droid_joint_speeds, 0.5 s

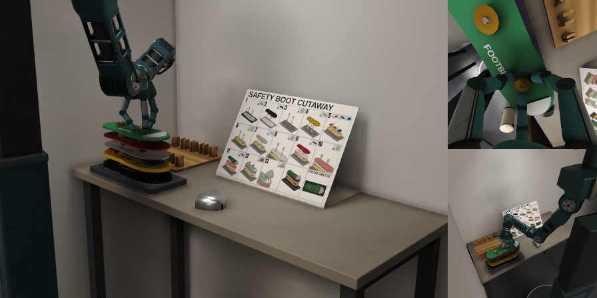R joints -38 19 87 42 -108 94, 348 300 234, 0 0 -100, 74 -68 0, 38, tips 0 -27 152, 24 14 152, -24 14 152. Torso joints 839. Base. Camera -417 -1321 662, 53 80 -27, 84 -55 0

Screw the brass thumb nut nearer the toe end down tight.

[0.00, 0.00, 0.00, 0.00, 0.00, 0.00, 0.84, 0.000, 0.013, 0.000, -0.014, -0.008, 0.000, 0.010, -0.005, 0.000, 0.000, 0.000, 0.000, 0.000]
